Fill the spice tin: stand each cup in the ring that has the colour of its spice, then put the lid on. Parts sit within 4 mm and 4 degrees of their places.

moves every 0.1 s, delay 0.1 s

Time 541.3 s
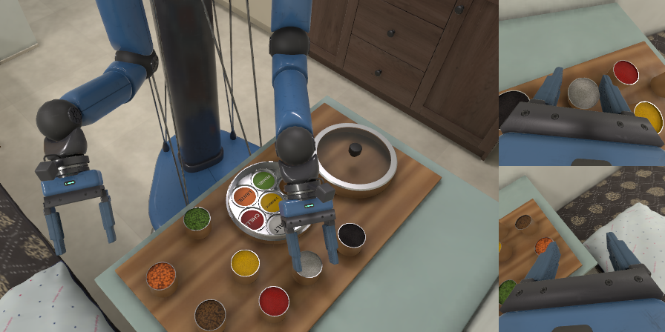C553 R427675336522559422404500472078e431666455 L532691335518558420402500478054e523659461

hold
hold
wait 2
L500492500
L500484501500500500533
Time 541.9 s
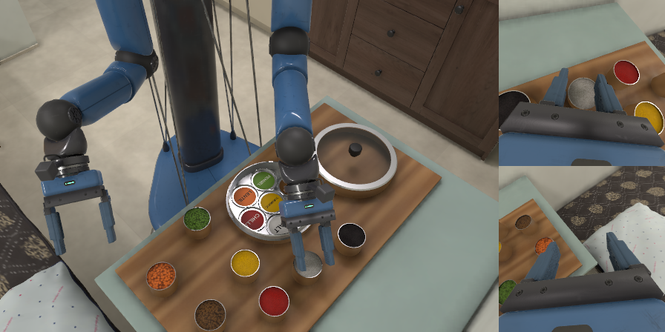C553 R427675336522559422404500472078e431666455 L532690335518558420402500478045e523659461

L499479504
L498478508
L498489508
L499501506
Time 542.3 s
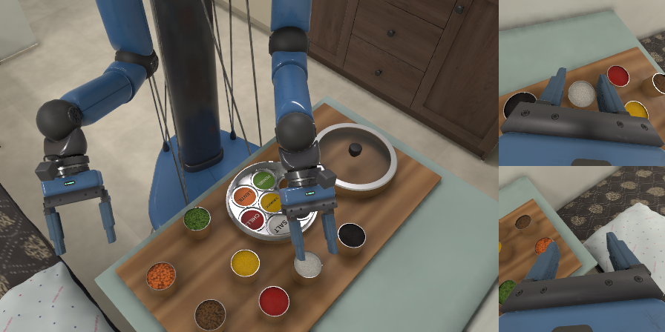C553 R427675336522559422404500472078e431666455 L531682337518558420402500478059e523659462

L500504503
L500502501
hold
hold
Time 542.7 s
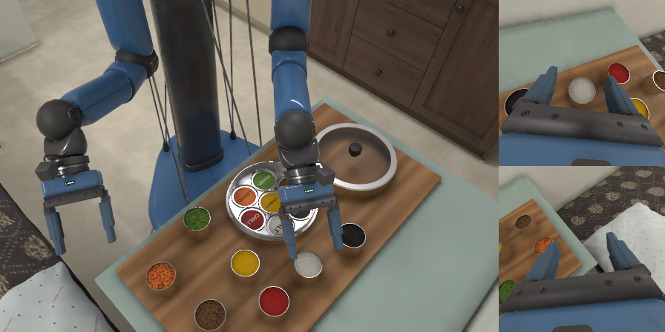C553 R427675336522559422404500472078e431666455 L531683338518558420402500478078e523660464

L500506498
L501512495
L501514493
L501512494
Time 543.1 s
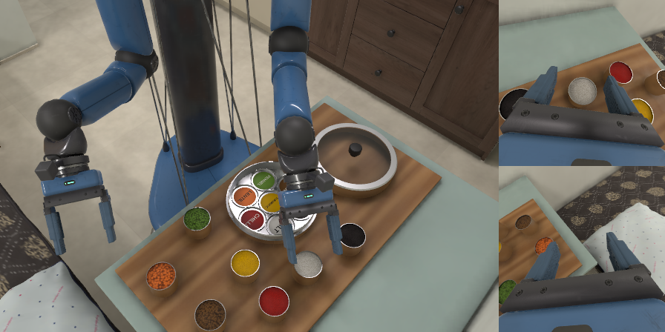C553 R427675336522559422404500472078e431666455 L531687336518558420402500478078e523659463

L501509496
L501506497500500500467
L500503498
L500502500
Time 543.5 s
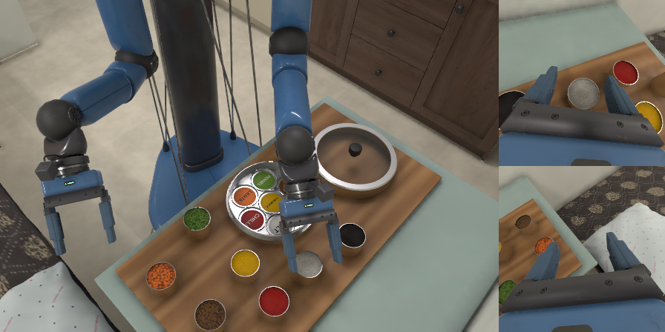C553 R427675336522559422404500472078e431666455 L532690334518558420402500478078e523659461

L500501500
L500500500
hold
hold
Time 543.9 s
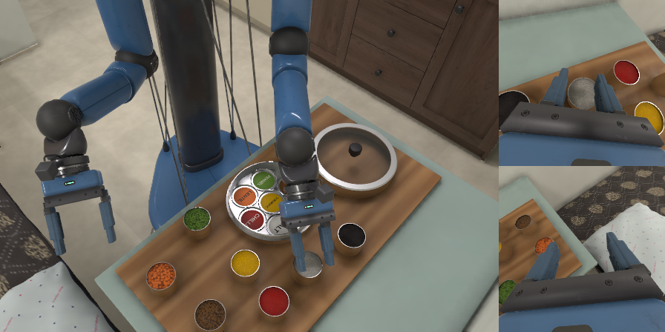C553 R427675336522559422404500472078e431666455 L532691334518558420402500478045e523659461

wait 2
L500492500
L500484501500500500533
L499478504
L499478508
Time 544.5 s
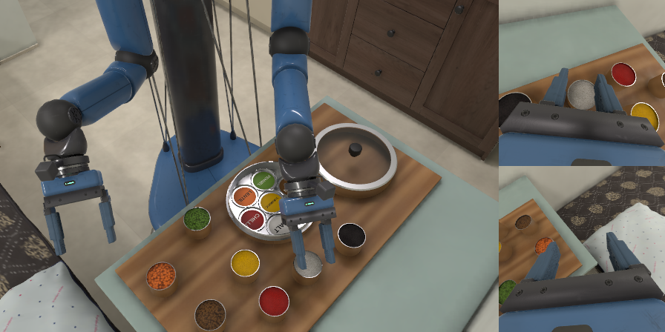C553 R427675336522559422404500472078e431666455 L532687334518558420402500478045e523659461

L499489508
L499502506
L499504503
hold
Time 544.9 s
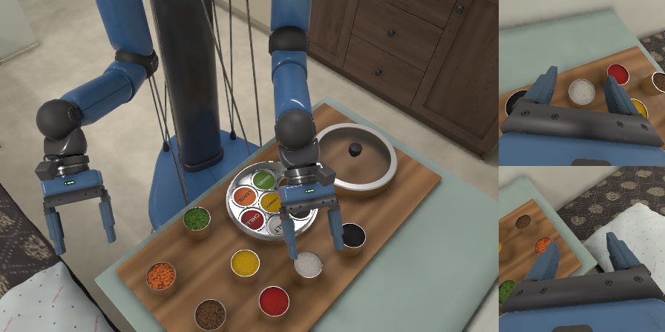C553 R427675336522559422404500472078e431666455 L531683338518558420402500478078e523660463

hold
L501507498
L501513495
L501514494
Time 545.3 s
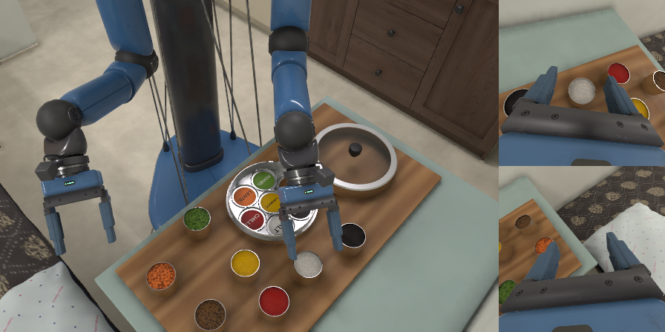C553 R427675336522559422404500472078e431666455 L531684337518558421402500478078e523660463

L501512494
L501509496
L501506498500500500467
L500503499
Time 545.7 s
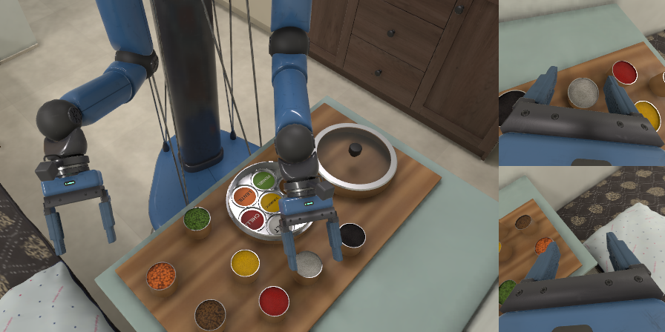C553 R427675336522559422404500472078e431666455 L532690335518558421402500478078e523659462

L500502499
hold
hold
hold
